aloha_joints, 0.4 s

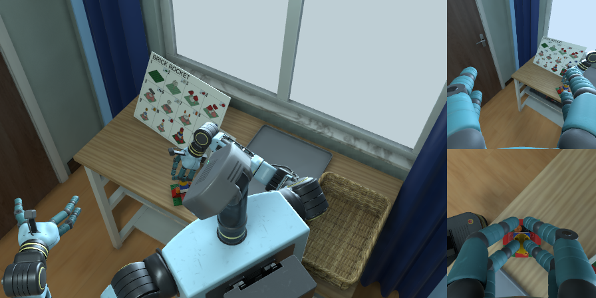R joints 35 20 -32 83 53 -84 47, 548 -86 119, 15 46 -88, 95 -31 0, 4, tips 19 -11 131, 19 10 131, -19 10 131, -19 -10 131. L joints 2 42 69 143 99 -93 88, 346 341 512, 87 -40 -27, -43 -90 -6, 112, tips 19 66 131, 19 -66 131, -19 -66 131, -19 66 131. Torso joints 772. Base. Camera -402 297 1467, 55 -33 -76, -51 -86 0
[0.027, 0.730, 1.201, 2.504, 1.721, -1.619, 1.542, 1.00, 0.019, 0.066, 0.131, 0.019, -0.066, 0.131, -0.019, -0.066, 0.131, -0.019, 0.066, 0.131, 0.612, 0.341, -0.550, 1.453, 0.930, -1.459, 0.824, 0.04, 0.019, -0.011, 0.131, 0.019, 0.010, 0.131, -0.019, 0.010, 0.131, -0.019, -0.010, 0.131, 0.772, 0.000, 0.000, 0.000]

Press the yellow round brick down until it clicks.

[0.026, 0.732, 1.196, 2.503, 1.717, -1.616, 1.542, 1.00, 0.019, 0.066, 0.131, 0.019, -0.066, 0.131, -0.019, -0.066, 0.131, -0.019, 0.066, 0.131, 0.602, 0.335, -0.555, 1.427, 0.924, -1.433, 0.806, 0.05, 0.019, -0.011, 0.131, 0.019, 0.011, 0.131, -0.019, 0.011, 0.131, -0.019, -0.011, 0.131, 0.772, 0.000, 0.000, 0.000]
